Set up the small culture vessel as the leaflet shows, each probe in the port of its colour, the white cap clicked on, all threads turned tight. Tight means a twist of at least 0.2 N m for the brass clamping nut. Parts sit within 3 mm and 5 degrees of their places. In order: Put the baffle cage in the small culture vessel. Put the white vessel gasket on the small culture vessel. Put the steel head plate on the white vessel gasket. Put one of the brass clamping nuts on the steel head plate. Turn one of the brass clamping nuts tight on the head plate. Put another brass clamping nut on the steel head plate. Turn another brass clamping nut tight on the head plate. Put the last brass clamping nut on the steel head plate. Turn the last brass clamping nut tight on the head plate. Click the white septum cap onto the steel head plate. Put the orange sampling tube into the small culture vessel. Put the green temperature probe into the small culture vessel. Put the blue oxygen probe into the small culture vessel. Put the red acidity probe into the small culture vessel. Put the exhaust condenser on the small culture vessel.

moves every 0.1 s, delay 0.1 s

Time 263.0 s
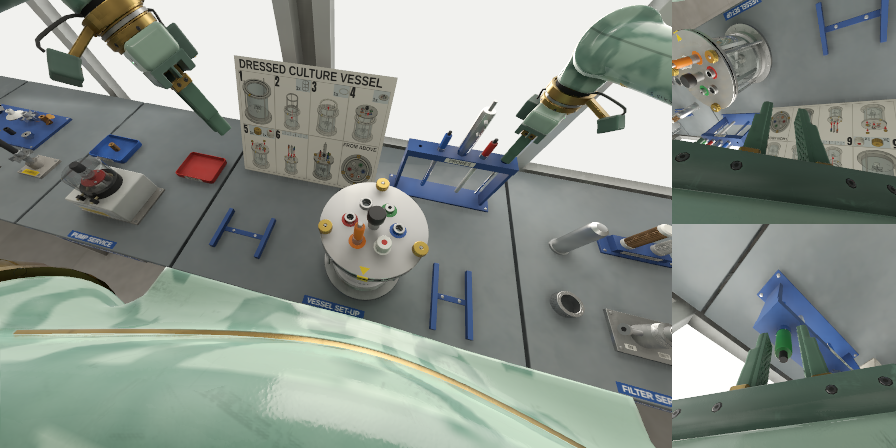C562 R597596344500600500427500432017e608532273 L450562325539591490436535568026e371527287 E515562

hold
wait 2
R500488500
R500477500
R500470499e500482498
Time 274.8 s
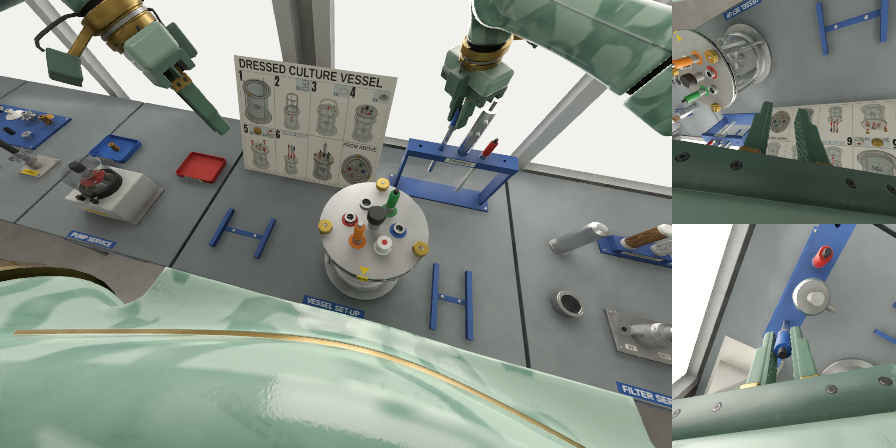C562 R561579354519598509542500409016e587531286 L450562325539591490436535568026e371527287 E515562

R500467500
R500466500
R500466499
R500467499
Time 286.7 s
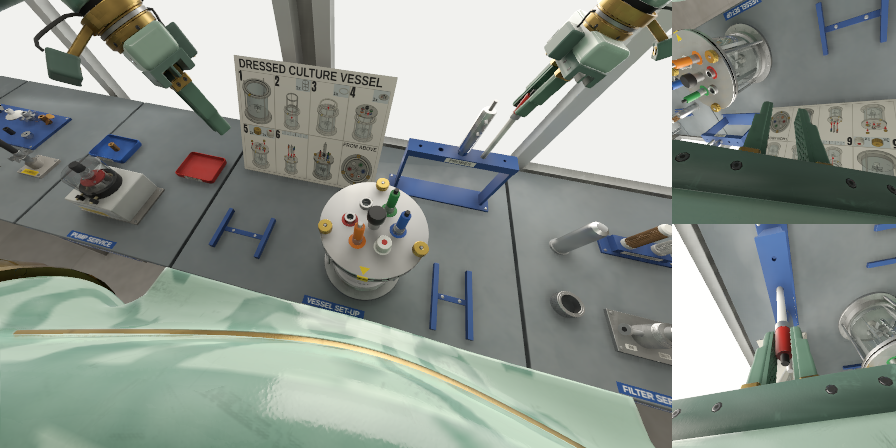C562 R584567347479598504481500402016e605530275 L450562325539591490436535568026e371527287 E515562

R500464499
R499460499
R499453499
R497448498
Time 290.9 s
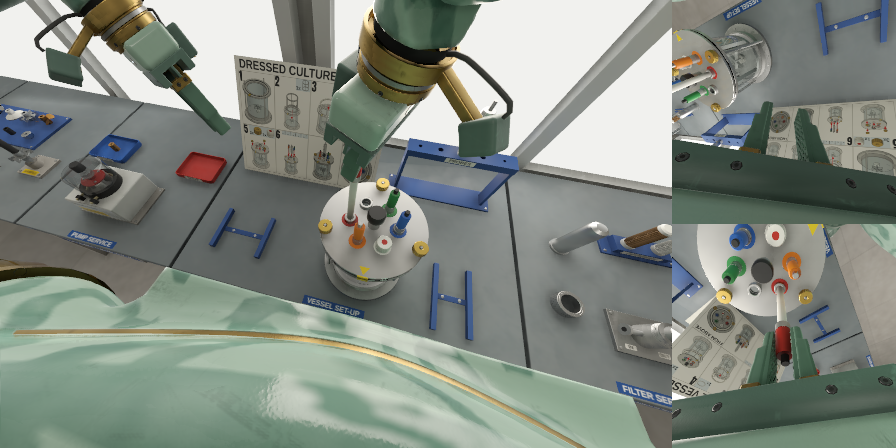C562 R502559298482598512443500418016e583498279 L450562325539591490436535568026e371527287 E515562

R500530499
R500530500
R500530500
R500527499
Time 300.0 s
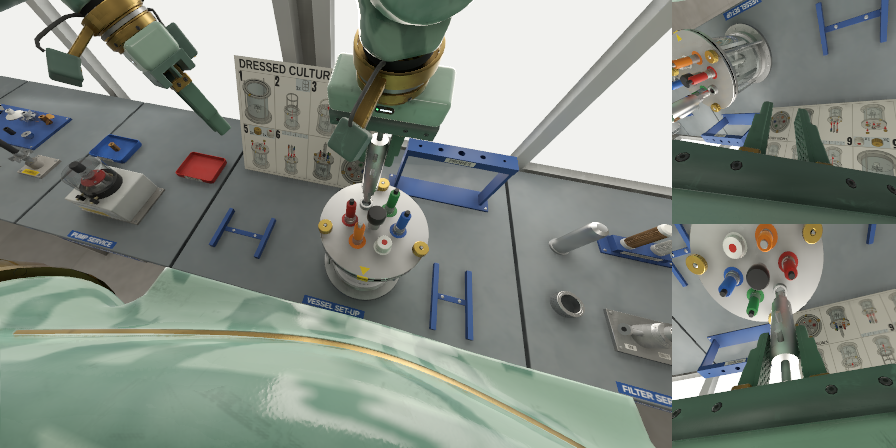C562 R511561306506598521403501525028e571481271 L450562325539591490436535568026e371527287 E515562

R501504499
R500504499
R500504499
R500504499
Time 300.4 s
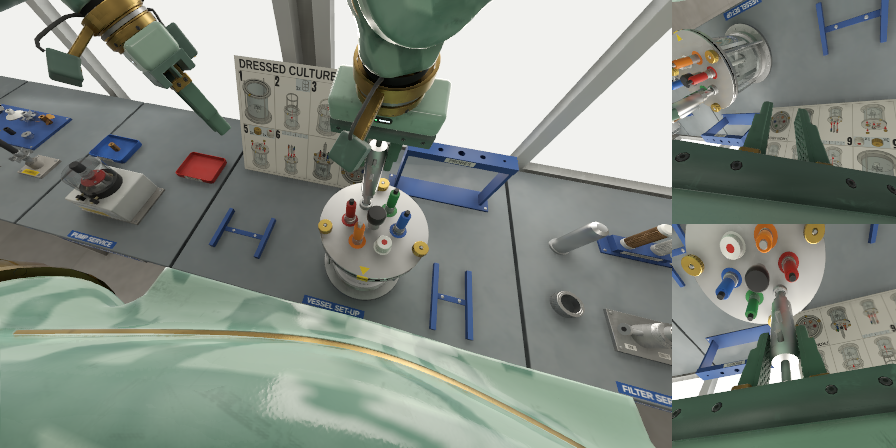C562 R511563306506597522403500525028e570482272 L450562325539591490436535568026e371527287 E515562

hold
hold
hold
R500505500
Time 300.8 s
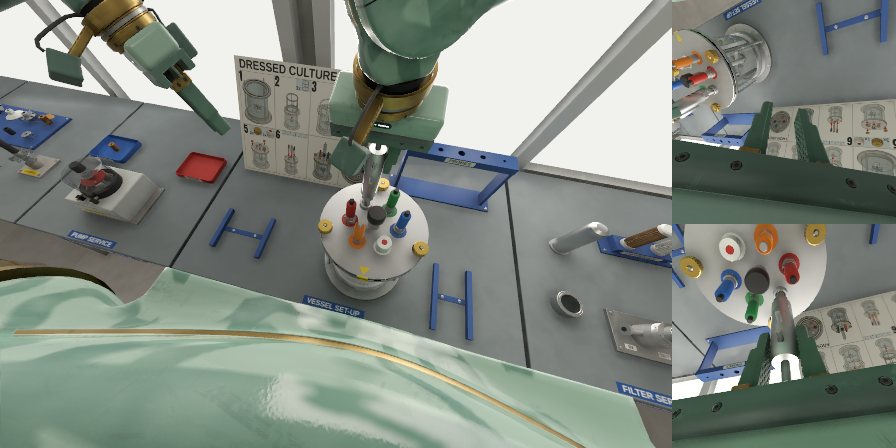C562 R511564306506597521403500525028e570482272 L450562325539591490436535568026e371527287 E515562

R500510500
R500510499
R500508499
R500504499
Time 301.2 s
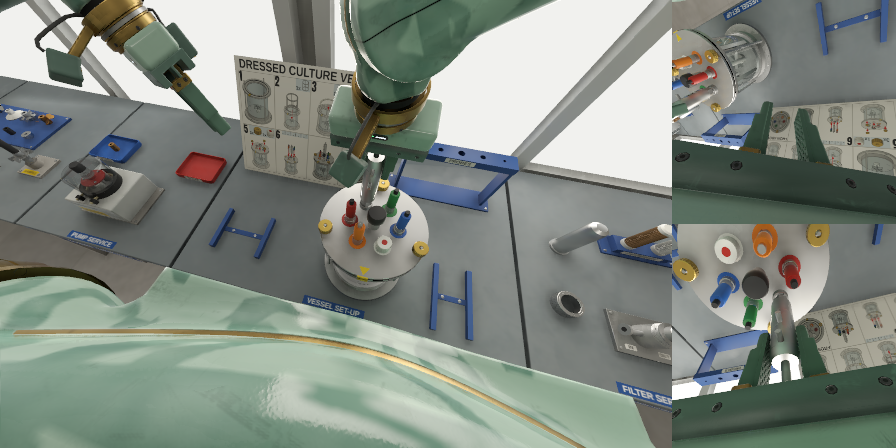C562 R511569306506597522403500525028e569484274 L450562325539591490436535568026e371527287 E515562

R500501499500500500512
hold
hold
hold
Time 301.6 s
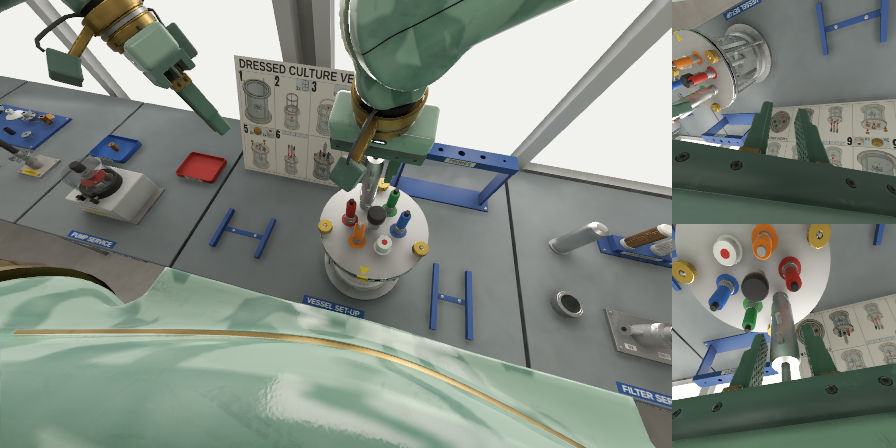C562 R511569306506597522403500525040e569484274 L450562325539591490436535568026e371527287 E515562

hold
hold
hold
hold
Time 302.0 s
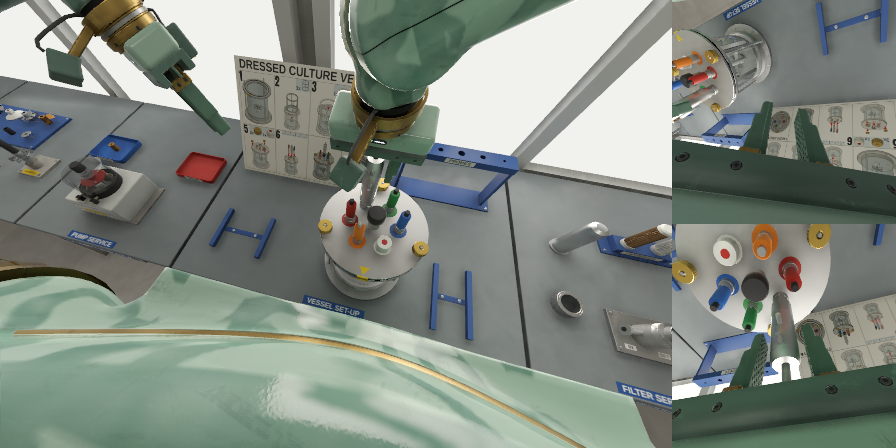C562 R511569306506597522403500525040e569484274 L450562325539591490436535568026e371527287 E515562

hold
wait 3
R501489500
R501478500
R500471499
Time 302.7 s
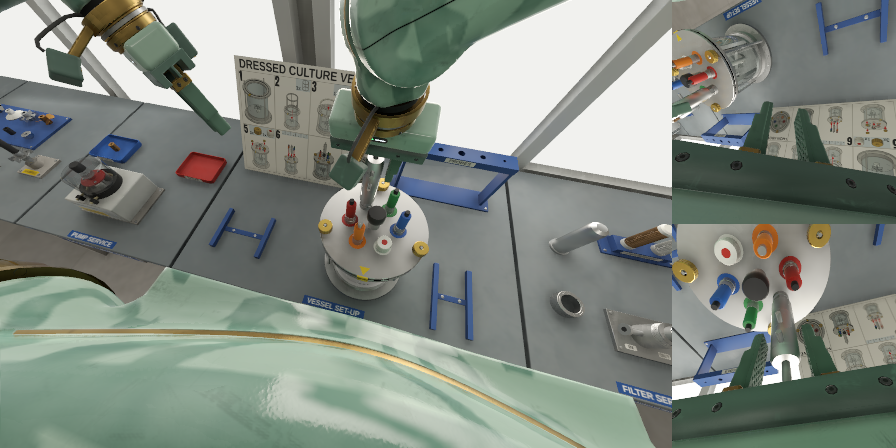C562 R511567306506597522403500525040e570483273 L450562325539591490436535568026e371527287 E515562

R499467499
R500468499
R501472499
R508480496499499500500
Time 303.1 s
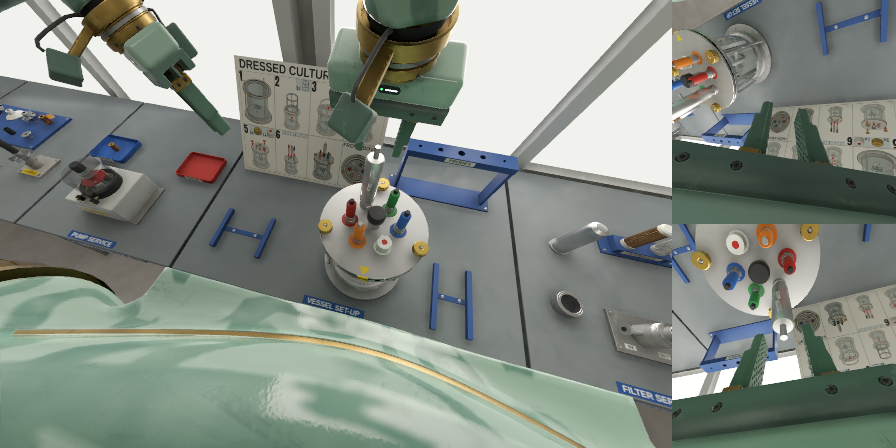C562 R511554306506597522403500525040e571478268 L450562325539591490436535568026e371527287 E515562

R516487491499498502500
R526497485498497503500
R535504480497495504500
R540507478497494504500
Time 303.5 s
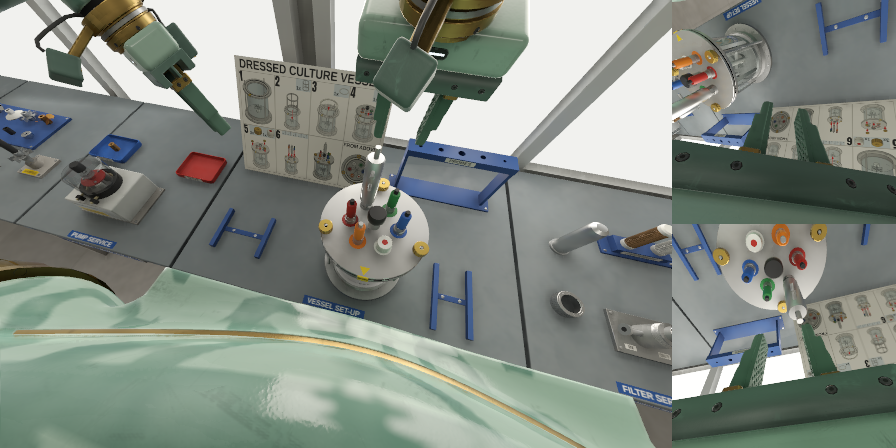C562 R517548302503598520403498523040e581477263 L450562325540591490436535568026e372527287 E515562

R543508476497495504500
R543509475496495504500
R543509475496494505500
R544508475497494505500
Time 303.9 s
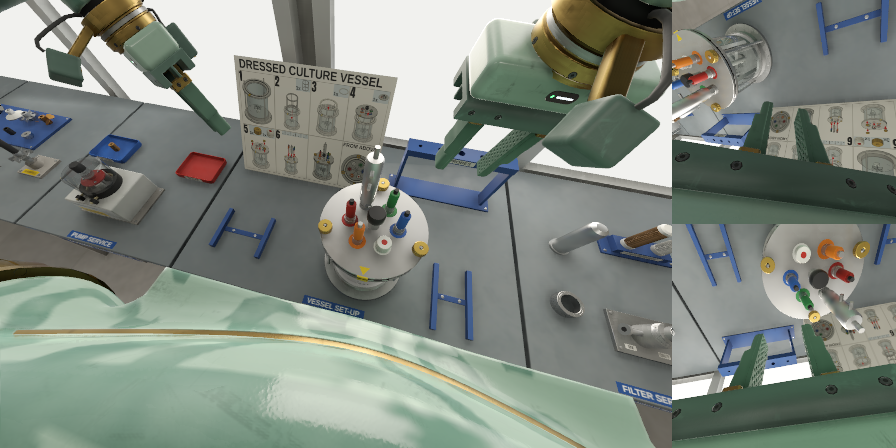C562 R536551292494599516401492514040e603485253 L450562325540591490436535568026e371527287 E515562

R544508475497495504500
R544509475497495504500
R543508476497494504500
R541507476497494504500
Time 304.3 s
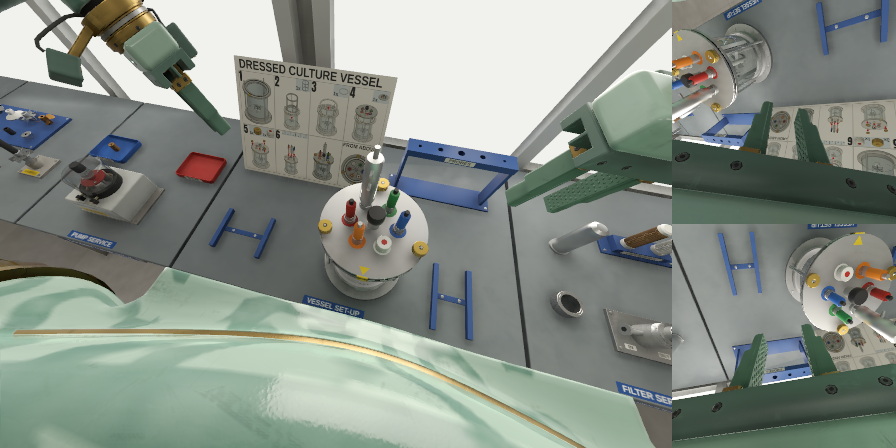C562 R555555282485598511402484506040e623500234 L450562325540591490436535568026e371527287 E515562

R538507478497495504500
R529506484498497503500
R519504489499498502500
R509502495
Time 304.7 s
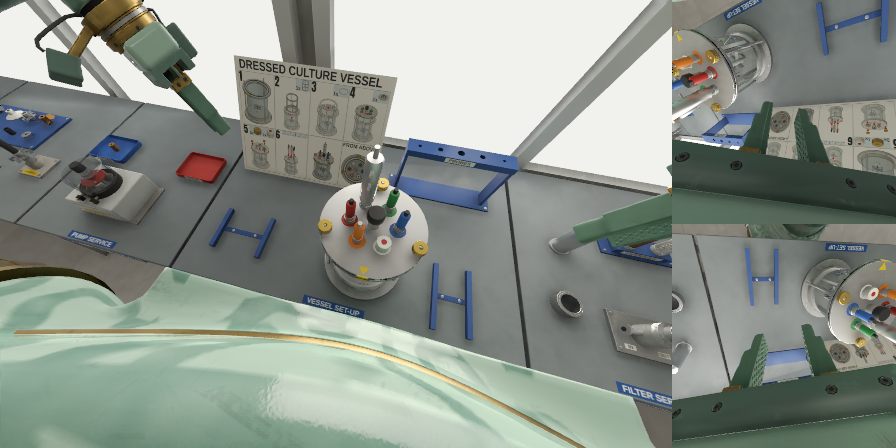C562 R570558273477597507403477499040e631517216 L450562325539591490436535568026e371527287 E515562

hold
R500500500
hold
hold
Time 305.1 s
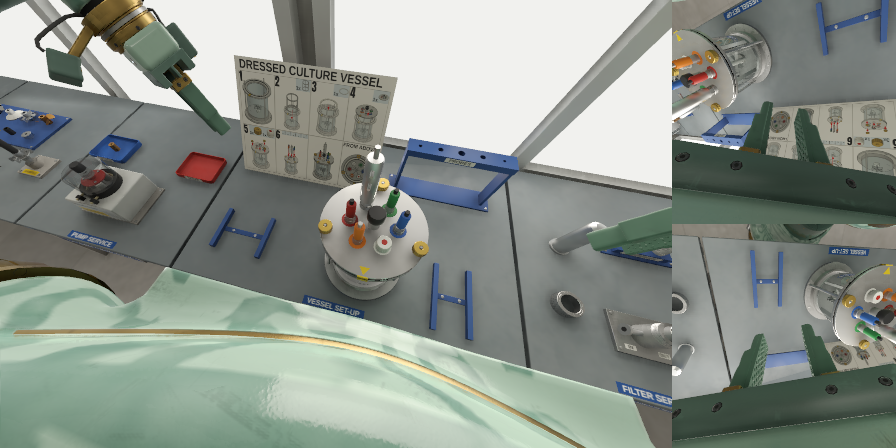C562 R573558271476597506403476498040e632519213 L450562325539591490436535568026e371527287 E515562

hold
hold
hold
hold
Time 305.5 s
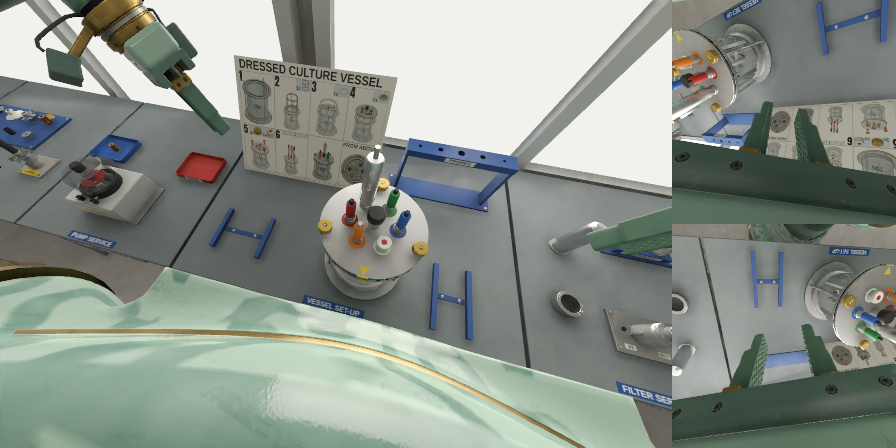C562 R573558271476597506403476499040e632519213 L450562325539591490436535568026e371527287 E515562

hold
hold
hold
hold
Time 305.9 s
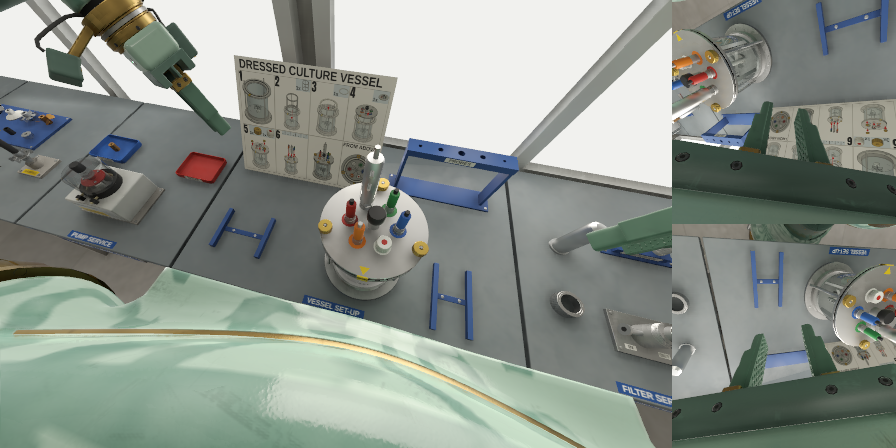C562 R573558271476597506403476499040e631519214 L450562325539591490436535568026e371527287 E515562

done
